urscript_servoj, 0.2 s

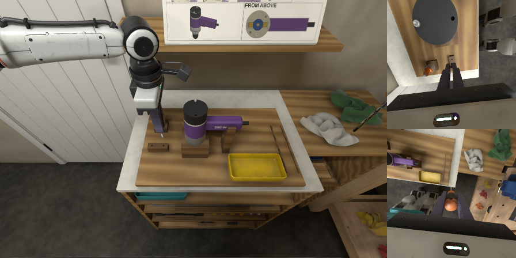R joints 127 64 -96 96 110 -115 -145, 403 -373 391, 0 0 -100, 0 -100 0, 33. L joints 96 26 -102 92 95 -81 -25, 479 102 150, 0 0 -100, -100 0 0, 8. Torso joints 401. Base. Head 0 52. Camera 145 0 563, 62 0 -79, 0 -100 0
servoj([2.2167, 1.1244, -1.6762, 1.6740, 1.9146, -2.0106, -2.5282]) # right
rq_move(190) # right
servoj([1.6825, 0.4623, -1.7747, 1.6136, 1.6627, -1.4149, -0.4370]) # left
rq_move(239) # left
set_torso([0.401])
set_base([0.000, 0.000, 0.0000])
set_head([0.0016, 0.9075])

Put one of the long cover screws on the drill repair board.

servoj([2.2184, 1.1222, -1.6753, 1.6705, 1.9156, -2.0138, -2.5286]) # right
rq_move(255) # right
servoj([1.6364, 0.4608, -1.8170, 1.6056, 1.6210, -1.3536, -0.4388]) # left
rq_move(255) # left
set_torso([0.400])
set_base([0.000, 0.000, 0.0003])
set_head([0.0021, 0.9054])
